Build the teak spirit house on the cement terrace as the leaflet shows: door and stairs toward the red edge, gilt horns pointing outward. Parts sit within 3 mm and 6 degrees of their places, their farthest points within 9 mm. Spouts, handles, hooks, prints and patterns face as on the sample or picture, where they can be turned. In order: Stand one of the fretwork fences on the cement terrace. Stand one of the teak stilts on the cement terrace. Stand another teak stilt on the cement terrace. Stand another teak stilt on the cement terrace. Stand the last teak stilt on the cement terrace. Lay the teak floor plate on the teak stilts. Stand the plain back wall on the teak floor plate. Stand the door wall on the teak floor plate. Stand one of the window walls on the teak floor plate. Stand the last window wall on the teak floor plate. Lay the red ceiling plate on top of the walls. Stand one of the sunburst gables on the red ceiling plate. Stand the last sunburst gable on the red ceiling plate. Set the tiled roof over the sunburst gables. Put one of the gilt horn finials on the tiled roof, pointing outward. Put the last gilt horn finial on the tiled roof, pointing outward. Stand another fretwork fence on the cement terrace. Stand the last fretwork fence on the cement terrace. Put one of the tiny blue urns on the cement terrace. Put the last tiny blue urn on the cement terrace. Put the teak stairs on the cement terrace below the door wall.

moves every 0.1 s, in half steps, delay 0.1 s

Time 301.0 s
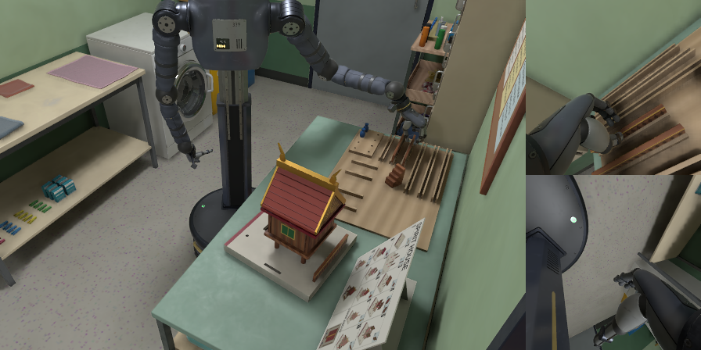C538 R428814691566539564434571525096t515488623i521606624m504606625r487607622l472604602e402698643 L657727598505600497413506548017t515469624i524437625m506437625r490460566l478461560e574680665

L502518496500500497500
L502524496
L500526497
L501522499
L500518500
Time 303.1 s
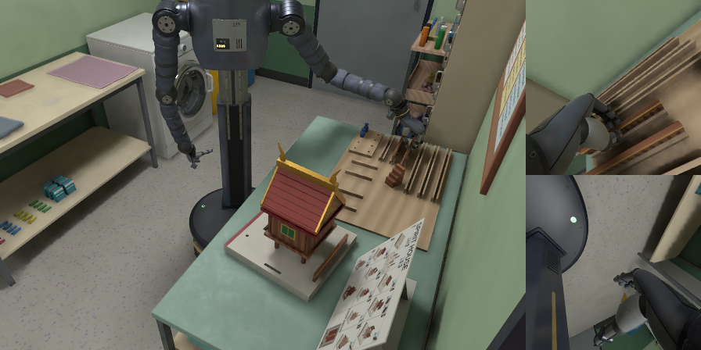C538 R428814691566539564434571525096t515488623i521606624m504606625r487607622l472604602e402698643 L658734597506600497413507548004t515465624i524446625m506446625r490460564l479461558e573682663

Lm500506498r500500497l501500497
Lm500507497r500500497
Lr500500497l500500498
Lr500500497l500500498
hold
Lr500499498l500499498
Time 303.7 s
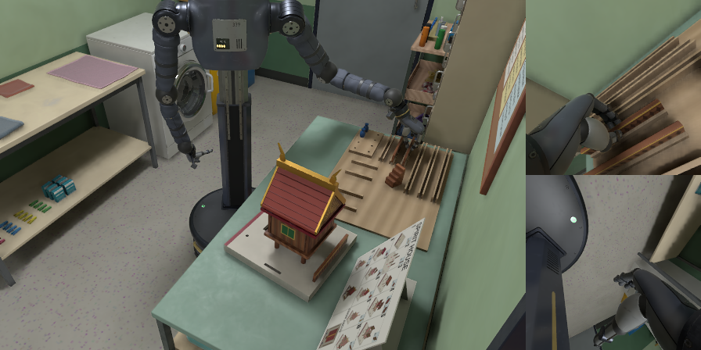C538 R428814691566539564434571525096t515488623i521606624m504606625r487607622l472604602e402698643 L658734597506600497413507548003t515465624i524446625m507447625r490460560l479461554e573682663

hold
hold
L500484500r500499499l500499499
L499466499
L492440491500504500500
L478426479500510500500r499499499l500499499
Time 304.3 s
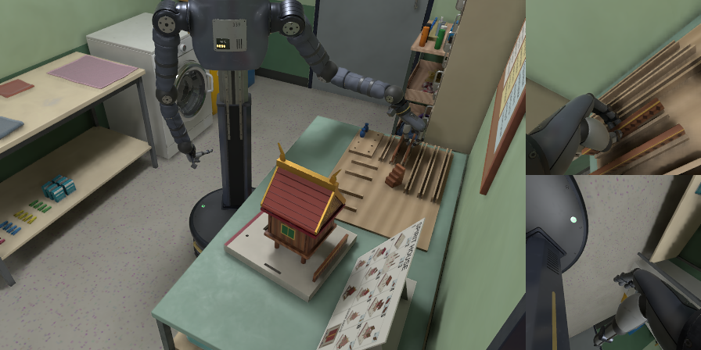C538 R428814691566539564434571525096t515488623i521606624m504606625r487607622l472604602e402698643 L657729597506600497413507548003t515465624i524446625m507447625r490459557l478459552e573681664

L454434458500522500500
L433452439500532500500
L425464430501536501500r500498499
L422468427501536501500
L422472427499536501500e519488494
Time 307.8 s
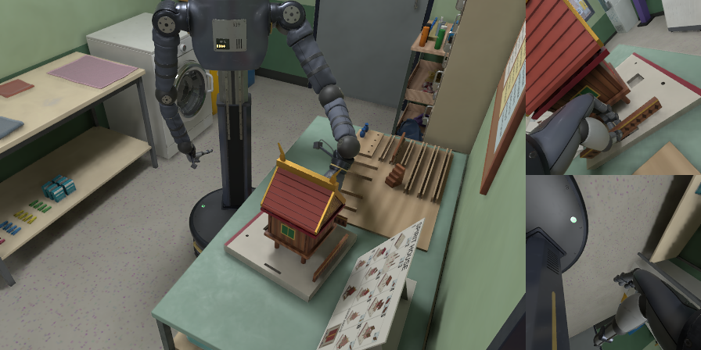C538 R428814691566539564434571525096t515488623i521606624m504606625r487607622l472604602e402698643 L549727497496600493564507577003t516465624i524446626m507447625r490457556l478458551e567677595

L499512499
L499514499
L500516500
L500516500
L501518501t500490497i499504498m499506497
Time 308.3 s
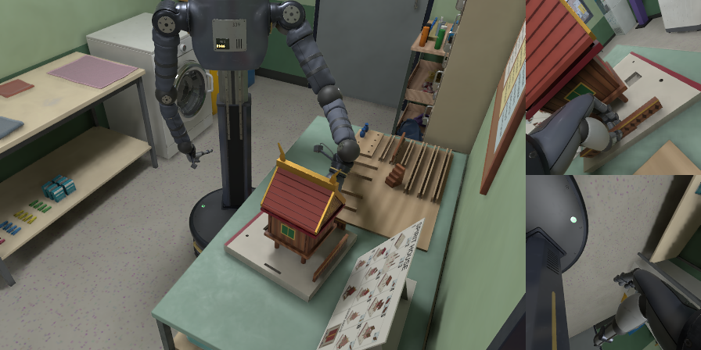C538 R428814691566539564434571525096t515488623i521606624m504606625r487607622l472604602e402698643 L549730496496600492565508575003t516465624i524446626m507447624r490457556l478458551e566677594

L501522501
L501522501
hold
hold
Lt500486496i499505498m499507497
L501514501t501477491i498510496m499512494r500501501l501500501
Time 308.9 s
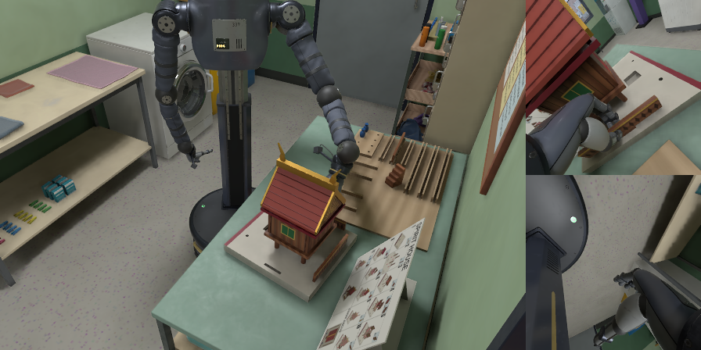C538 R428814691566539564434571525096t515488623i521606624m504606625r487607622l472604602e402698643 L549731496496600492565509575003t516465624i523446625m506447624r490457556l478458551e566677594

L501518501t502471487i497513494m499514492
L501524501
L501530501m498515492r500499499
L503536503l500500499
L503538503
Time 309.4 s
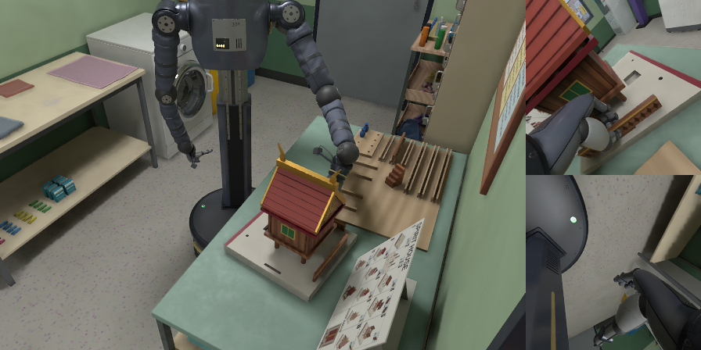C538 R428814691566539564434571525096t515488623i521606624m504606625r487607622l472604602e402698643 L549732496496600491565509575002t515463623i523446625m506447624r490457556l479458551e565677594

L503538503t503472487i497514494m498514493
L501534504
hold
L501526504
L501520504
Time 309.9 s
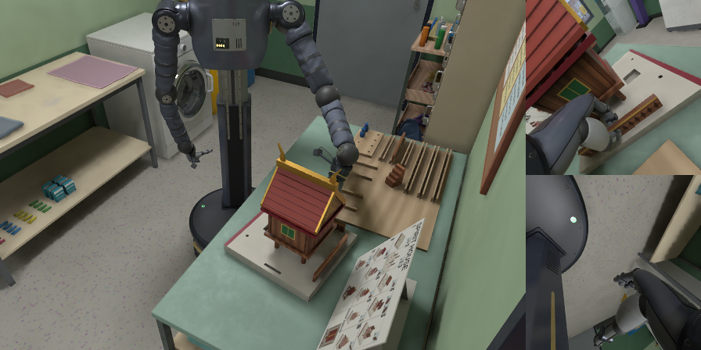C538 R428814692566539564434571525096t515488623i521606624m504606625r487607622l472604602e402698643 L549733496496600491565509575001t516463623i522446625m509447625r490457556l478458550e564677593

L501518504
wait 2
L501512504
L503508506
hold
L501508504
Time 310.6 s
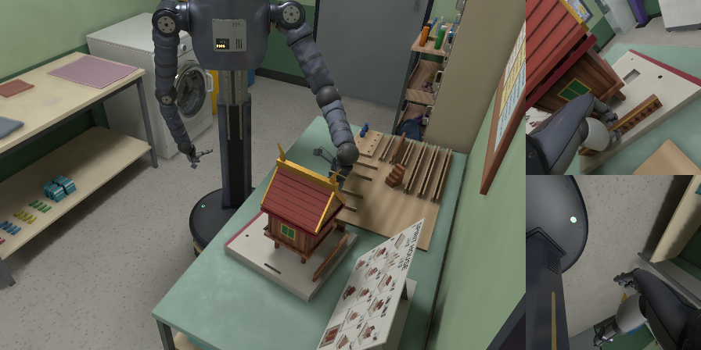C538 R428814691566539564434571525096t515488623i521606624m504606625r487607622l472604602e402698643 L549733496496600492565508575002t516463623i522446625m509447625r490457556l478458550e565677594

hold
hold
L501506504491502508500t501485495i499508497m498507496
L503504506484502515500t500499500i500499500m500501500
L503504503482500516500t500501500i500498500m500499500
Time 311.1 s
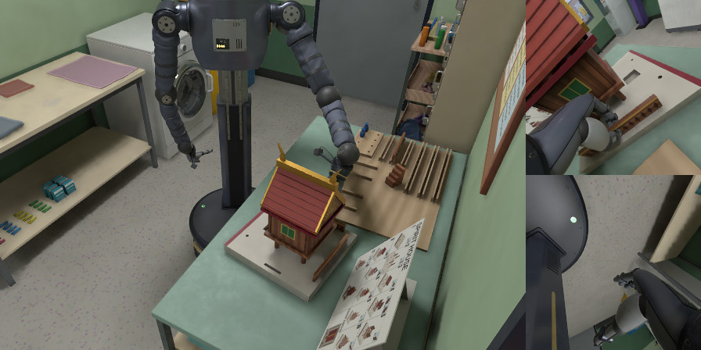C538 R428814691566539564434571525096t515488623i521606624m504606625r487607622l472604602e401698643 L549733496494599489566512574002t516463623i522446625m509447625r490457556l478458550e565678595

L501500501484498512500t500503500i500498500m500498500
L501486501490500507500t500503500i499497500m500497500
L503470503497500503500t500507500i500492500m501489499r500501502l500501501
L512454513500494503500t500507500i501493500m500490499r500504504l500502505
L524448529501486504500t499503500m500493500r500501505l500501504
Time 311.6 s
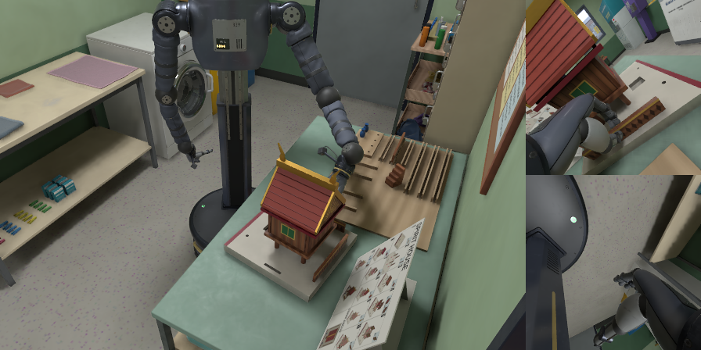C538 R428814691566539564434571525096t515488623i521606624m504606625r487607622l472604602e401698643 L550730496485597478564526572012t516468624i522441625m509442625r490457556l478459551e566681600

L547464552501476507500i501498500m498498501r500501503l501502504
L565490571501468507500m498500501r500499504l501501504
L572504578502466509500t500499501m498501500l501501504
L572504578501464510500r500499503l500499503
L570504577501464510500r500500502l500500502
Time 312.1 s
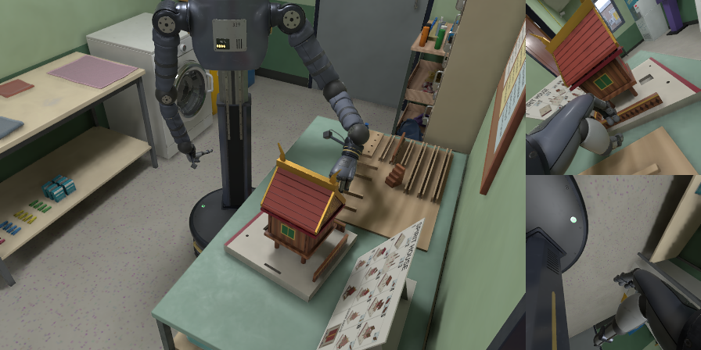C538 R428814691566539564434571525096t515488623i521606624m504606625r487607622l472604602e401698643 L563723511485596476543528585021t515471624i523436625m507435625r490459563l479461558e576683621

L569504578501464510500l500500501
L570504577502464509500
L572504578502466509500r500501501
L572504578502466509500e487498580
L569506578501464510500
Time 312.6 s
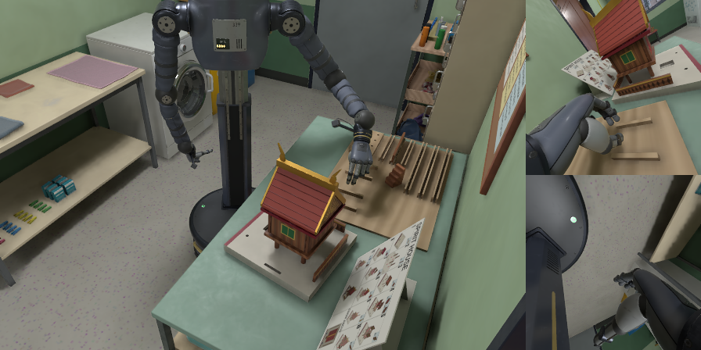C538 R428814691566539564434571525096t515488623i521606624m504606625r487607622l472604602e402698643 L580723530485595472513530595020t515471625i523436625m507435625r490459565l479461559e579682646

L568506576501464510500
L569504578501464507500
L570504577501464507500
L570504577502464509500
L570504577502464509500
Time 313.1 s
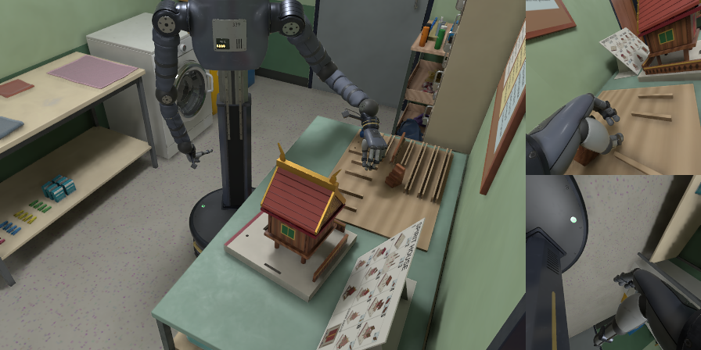C538 R428814691566539564434571525096t515488623i521606624m504606625r487607622l472604602e402698643 L602724553487594467474529592020t515471625i523436625m507435625r490460566l479461559e573681665

L569504578502466509500
L569504578502466509500
L569504578501464510500
L568504576501464510500
L569504575502464509500
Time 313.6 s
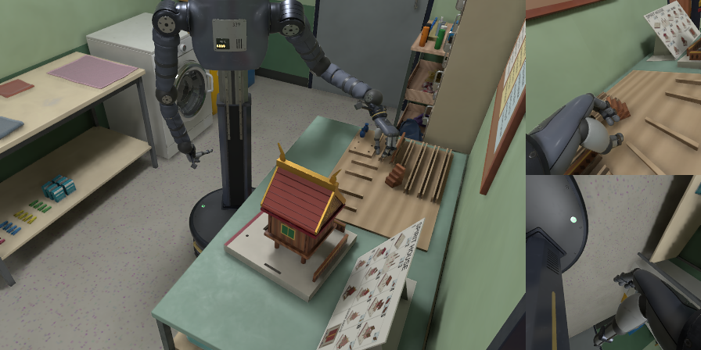C538 R428814691566539564434571525096t515488623i521606624m504606625r487607622l472604602e402698643 L621725575490593464443524578020t515471625i523436625m507435625r490460566l479461559e567680676

L570504577502464509500
L569502575502464509500
L566504575501466507500
L561504569501468507500
L543502550503476506500
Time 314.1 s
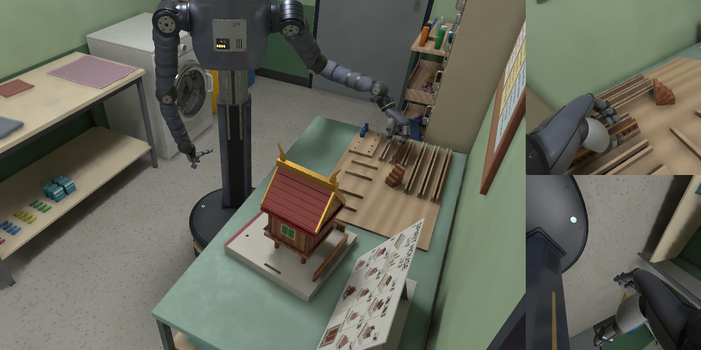C538 R428814691566539564434571525096t515488623i521606624m504606625r487607622l472604602e402698643 L641726596494593463418517555020t515471625i523436625m507435625r490460566l479461559e564679679

L527500529503486503500
L514500512501494501500
L504500504500498500500
L500500500
hold
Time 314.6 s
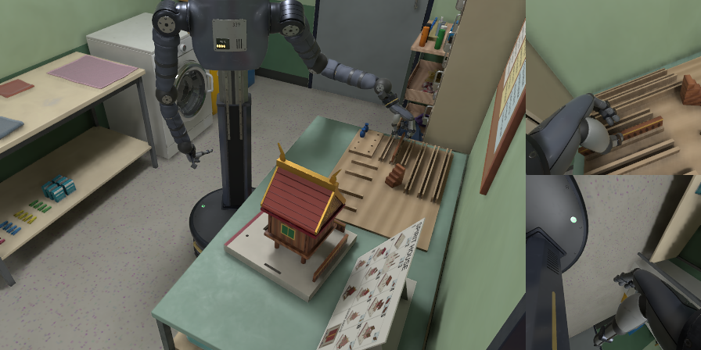C538 R428814691566539564434571525096t515488623i521606624m504606625r487607622l472604602e402698643 L648726603496593463411513544020t515471625i523436625m507435625r490460566l479461559e564679680

hold
L499508499
L497516497
L497528497503498500500
L499536499
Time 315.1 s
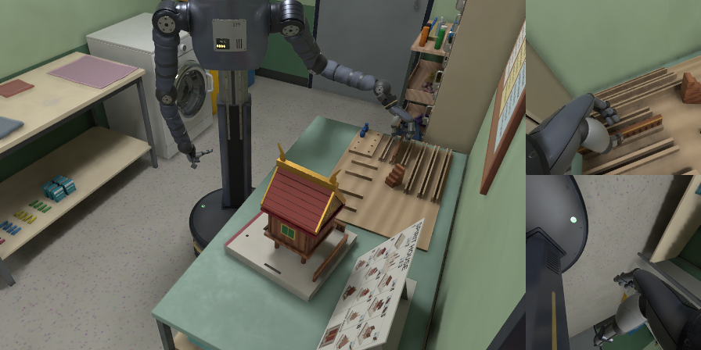C538 R428814691566539564434571525096t515488623i521606624m504606625r487607622l472604602e402698643 L647729603496593463411514544020t515471625i523436625m507435625r490460566l479461559e564679679

L499532499
L500520500
L499510501
hold
L500500500
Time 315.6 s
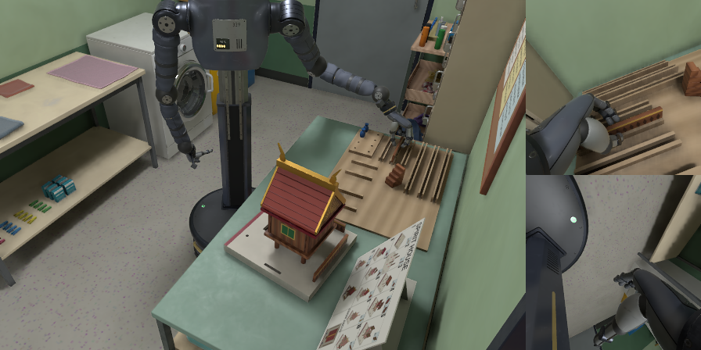C538 R428814691566539564434571525096t515488623i521606624m504606625r487607622l472604602e402698643 L647735603496593464411513544020t515471625i523436625m507435625r490460566l479461559e563681677

hold
Lt500495500i500504500m500504500
Lt500494500m500505500
Lt500494500i500505500m500505500
Lt500494500i500505500m500505500
Lt500495500i500505500m500505500
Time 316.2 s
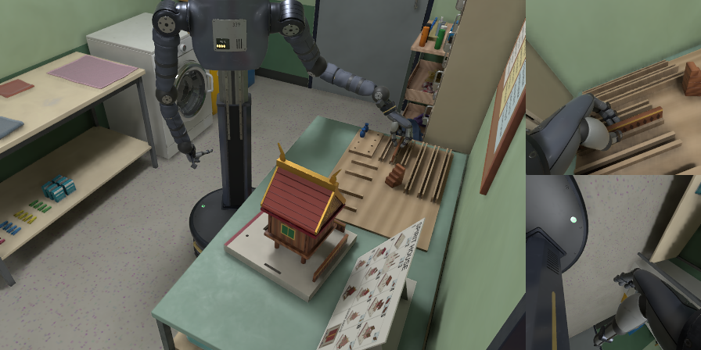C538 R428814691566539564434571525096t515488623i521606624m504606625r487607622l472604602e402698643 L647735603496593464411513544011t515466625i523440625m507440625r490460566l479461559e563681677

Lt500495500i500505500m500505500
Lt500498499i500501500m500501500
Lt500493498i500502499m499502499
Lt501488496i499504498m499504498r500500497l501500498
Lt501487495i499505498m499505497
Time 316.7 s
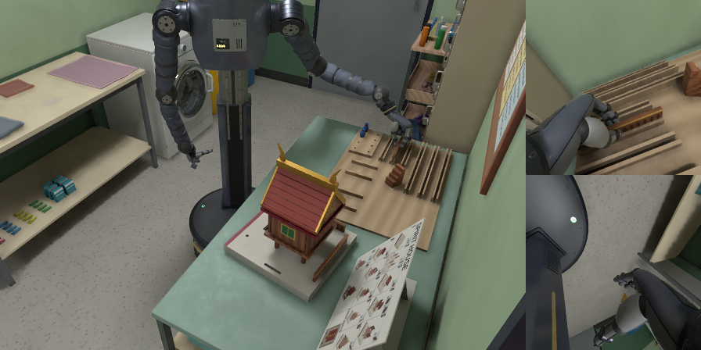C538 R428814691566539564434571525096t515488623i521606624m504606625r487607622l472604602e402698643 L647735603496593464411513544005t515463625i524443626m507443626r490460566l479461559e563681677

Ll501500497
Lt501487496i499507498m500507497r500500497l501500497
hold
Lr500500497l500500498
Lr499500497l500500498
hold
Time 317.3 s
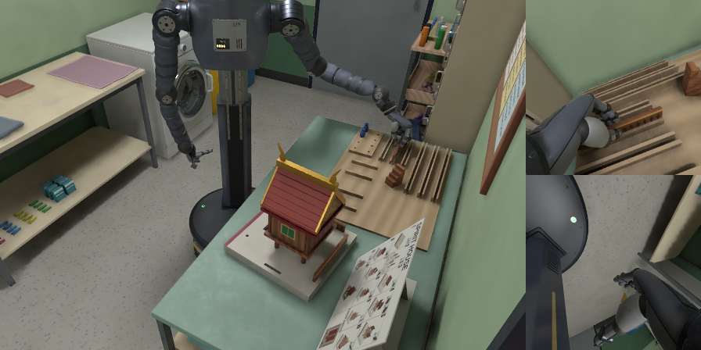C538 R428814691566539564434571525096t515488623i521606624m504606625r487607622l472604602e402698643 L647735603496593464411513544003t515462625i524444626m506443625r491460561l479461555e563681677

L500498500r500499497l500499498
L500486500
L500470500
L499444501500498500500r499499499l500499499
L497420508500494500500
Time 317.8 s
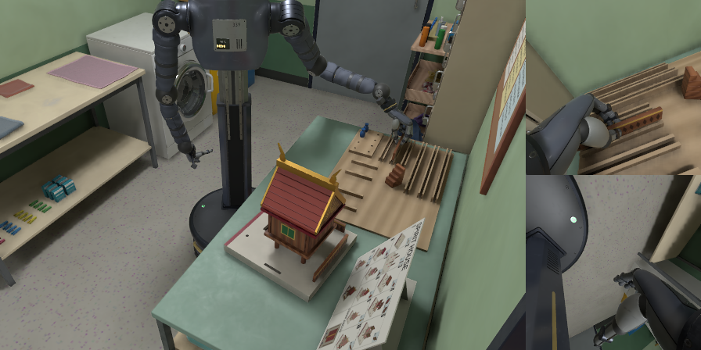C538 R428814691566539564434571525096t515488623i521606624m504606625r487607622l472604602e402698643 L647730603496593464411513543003t515462625i524444626m506443625r490459557l479460552e563680678

L491414519500484500500e480500516
L486418529500472500500t502487495r500498499l500499499
L485422530499466501500
L485424530499464501500
L485430530500464500500
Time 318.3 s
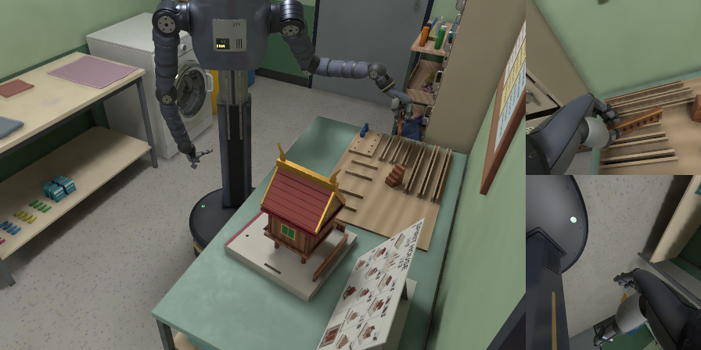C538 R428814691566539564434571525096t515488623i521606624m504606625r487607622l472604602e402698643 L645708610504593464403513523003t515462625i524444626m506443625r490457556l478458551e557681681

L486434529500466500500
L486432529500466500500
L485428530500466500500
L483424532501464501500
L483418535501464501500
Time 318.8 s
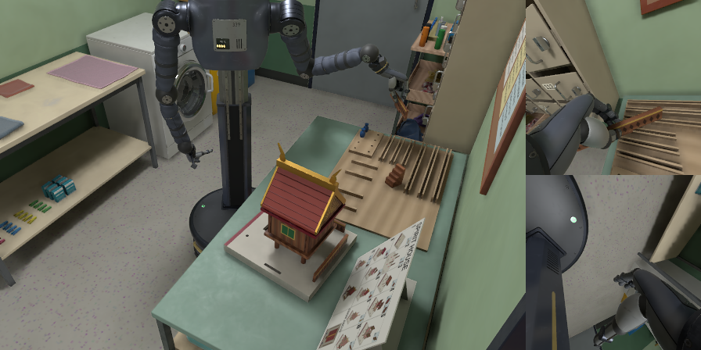C538 R428814691566539564434571525096t515488623i521606624m504606625r487607622l472604602e402698643 L641691618515593466401513493003t515462624i524444626m506444625r490457556l478458551e553684679

L483412537500466500500e538488495
L483410537500468500500e547482495
L483412535501470501500e556476490
L484420533500472503500e557474488
L489444524500478503500e546478491
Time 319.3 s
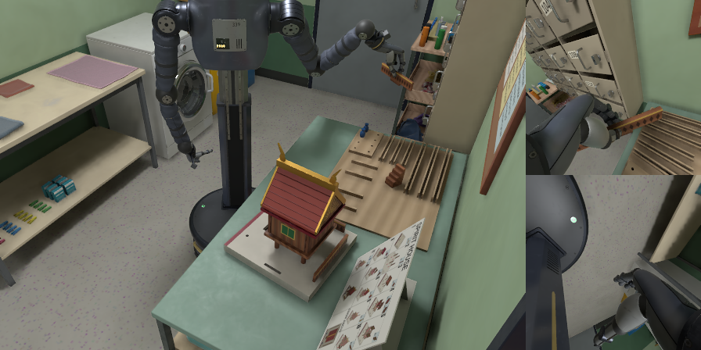C538 R428814691566539564434571525096t515488623i521606624m504606625r487607622l472604602e402698643 L636665629526593473410513459003t515462624i524444626m506444625r490457556l478458551e563681677

L494468511501488501500e530486494
L497484503e517492498
L499494501500498500500
hold
hold
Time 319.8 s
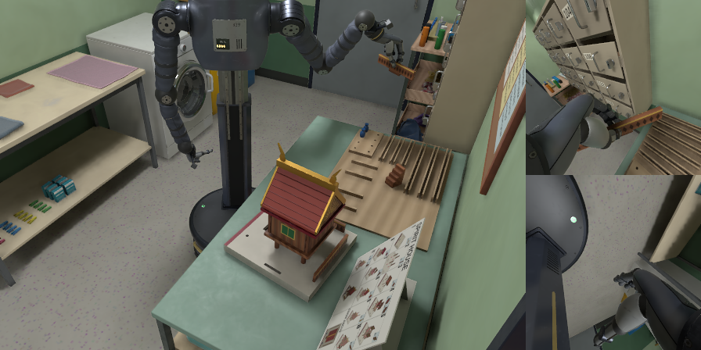C538 R428814691566539564434571525096t515488623i521606624m504606625r487607622l472604602e401698643 L635658632527593475414512451003t515462624i524444626m506444625r490457556l478458551e570678675

R500498500 L501500499
R500490500e500490500 L501490499e501488501
R500476500e504474502 L500474500e499472501
R500460500e493460498 L500460500e501460499
R500448500e475454490 L500452500e506456497
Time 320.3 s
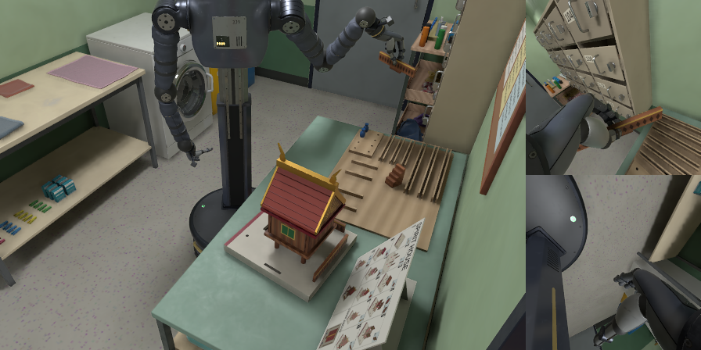C538 R428810691566539564434571525096t515488623i521606624m504606625r487607622l472604602e401696643 L635654632527593475414512451003t515462624i524444626m506444625r490457556l478458551e571675675

R499448499e476454489 L499450499e509454498
R500456500e494458497 L497456500e503458500
R501462501e506460503 L499462501e499460501
R501470501e529464511 L501472501e490466504
Re531480510 Le489480502
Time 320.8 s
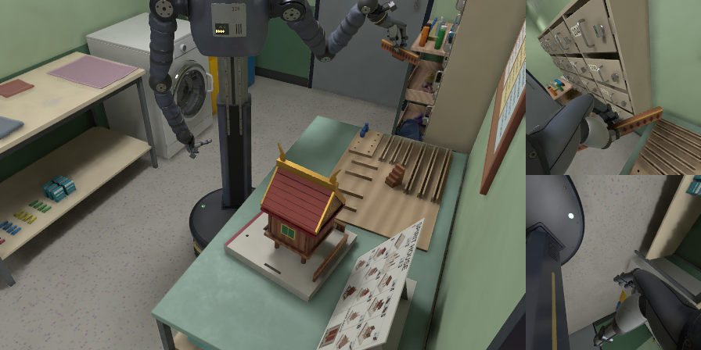C538 R428798691566539564434571525096t515488623i521606624m504606625r487607622l472604602e398684642 L635642632528593475414513451003t515462624i524444626m506444625r490457556l478458551e571663675

L500498500
R499502499
hold
hold
hold
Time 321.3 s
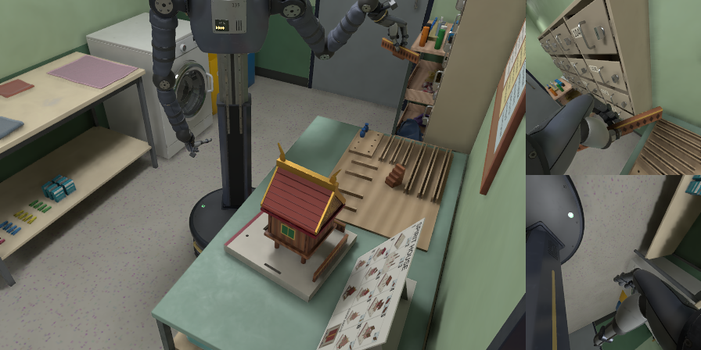C538 R428797691566539564434571525096t515488623i521606624m504606625r487607622l472604602e401681643 L635642632527593475414512451003t515462624i524444626m506444625r490457556l478458551e570661676

B500500493
B500500482
B500500468
R500500500 L499498496 B500500456
B500500445
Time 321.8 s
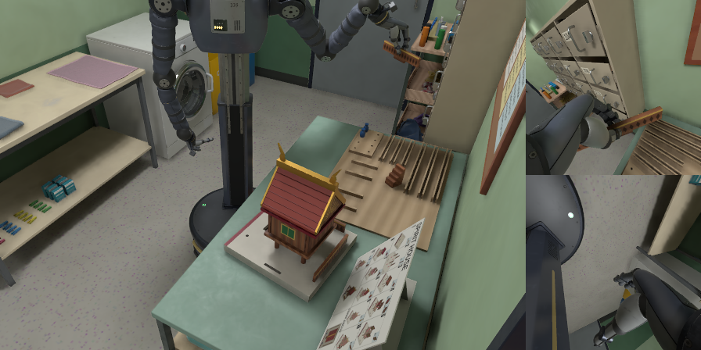C538 R431797694570539560436571529096t515488623i521606624m504606625r487607622l472604602e401681647 L634642621526593473411512457003t515462624i524444626m506444625r490457556l478458551e571661671

L497500497 B500500437
L498500499 B500500431
B500500427
B500500425
B500500426
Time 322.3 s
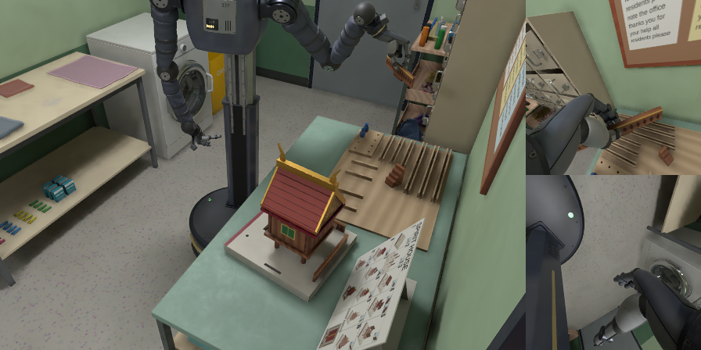C538 R442797703583539540446571545096t515488623i521606624m504606625r487607622l472604602e402681664 L620642580518593468403512481003t515462624i524444626m506444625r490457556l478458551e573661646

B500500430
L500498500500502500500 B500500435
B500500443
L499500502500500500500t502488496i498507497 B500500452
B500500464
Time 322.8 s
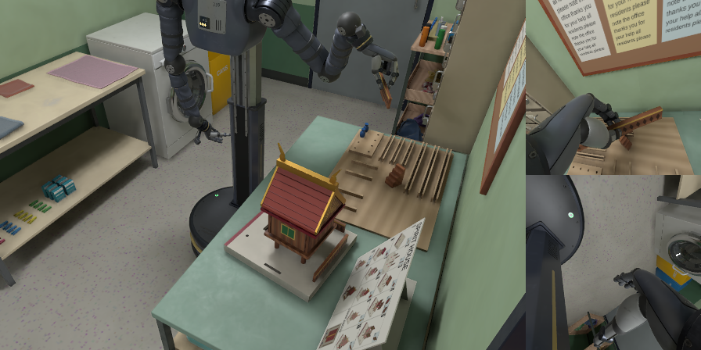C538 R455797709590539518458571557096t515488623i521606624m504606625r487607622l472604602e407681681 L597641546509593464401512506003t515462624i524444626m506444625r490457556l478458551e567661620

L501500502 B500500476
B500500490
L504500503 B503500498
B508500501
B514500501
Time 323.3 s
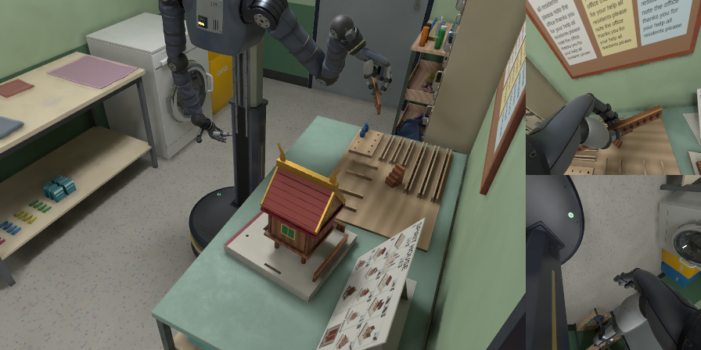C538 R459797709591539513462571559096t515488623i521606624m504606625r487607622l472604602e409681686 L591642539507593464401512512003t515462625i523444625m506444625r490457556l478458551e564661613

B521500501
B528500500
B534500500
B539500500
B544500500
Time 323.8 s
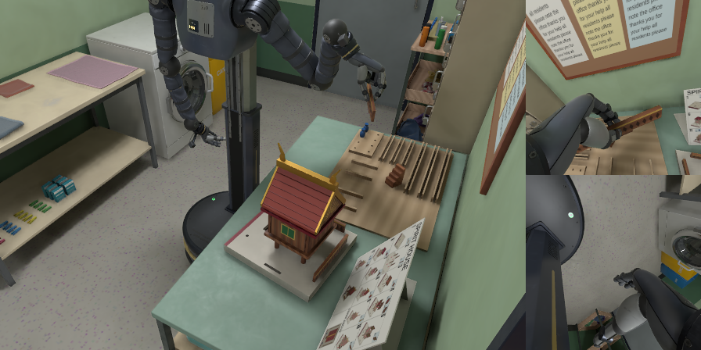C538 R450797697591539513462571559096t515488623i521606624m504606625r487607622l472604602e402681676 L583642527507593464401512512003t515462625i523444625m506444625r490457556l478458551e557661602

B550500499
B555500499
B558500500
B562500500
B565500500
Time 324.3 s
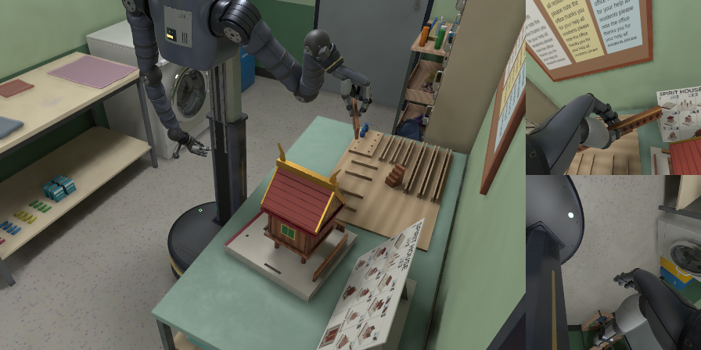C538 R434797673591539513462571559096t515488623i521606624m504606625r487607622l472604602e386681653 L566642503507593464401512512003t515462625i523444625m506444625r490457556l478458551e541661579

B568500500
B570500500
B571500500
B571500500
Lt501488496 B572500500
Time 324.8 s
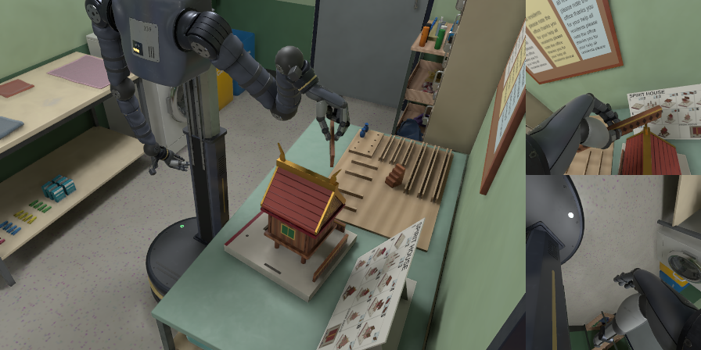C538 R412797642591539513462571559096t515488623i521606624m504606625r487607622l472604602e364681622 L544642471507593464401512512003t515462625i523444625m506444625r490457556l478458551e519661548

B572500500
B571500500
B569500500
B566500500
B564500500
